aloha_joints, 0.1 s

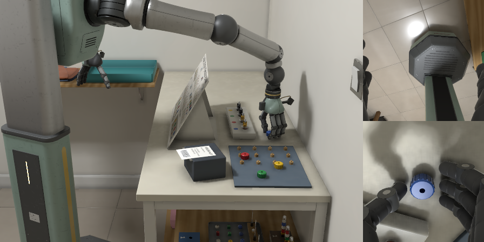R joints 64 66 -91 49 -64 8 -158, 452 -665 18, 0 0 -100, -60 -80 0, 38, tips 0 -29 144, 23 27 146, 0 27 146, -23 27 146. L joints 95 36 -116 113 -67 -5 -105, 454 171 112, 0 0 -100, 0 -100 0, 126, tips 0 76 145, 23 -74 147, 0 -74 147, -23 -74 147. Torso joints 807. Base. Camera -1171 -1075 721, 83 41 -37, 44 -90 -1
[1.658, 0.630, -2.022, 1.967, -1.173, -0.086, -1.837, 1.00, 0.000, 0.076, 0.145, 0.023, -0.074, 0.147, 0.000, -0.074, 0.147, -0.023, -0.074, 0.147, 1.119, 1.155, -1.595, 0.856, -1.117, 0.142, -2.765, 0.30, 0.000, -0.029, 0.144, 0.023, 0.027, 0.146, 0.000, 0.027, 0.146, -0.023, 0.027, 0.146, 0.807, 0.000, 0.000, 0.000]

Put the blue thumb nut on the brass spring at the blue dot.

[1.658, 0.630, -2.022, 1.967, -1.173, -0.086, -1.837, 1.00, 0.000, 0.076, 0.145, 0.023, -0.074, 0.147, 0.000, -0.074, 0.147, -0.023, -0.074, 0.147, 1.120, 1.155, -1.595, 0.857, -1.117, 0.141, -2.764, 0.24, 0.000, -0.026, 0.144, 0.023, 0.022, 0.146, 0.000, 0.022, 0.146, -0.023, 0.022, 0.146, 0.807, 0.000, 0.000, 0.000]
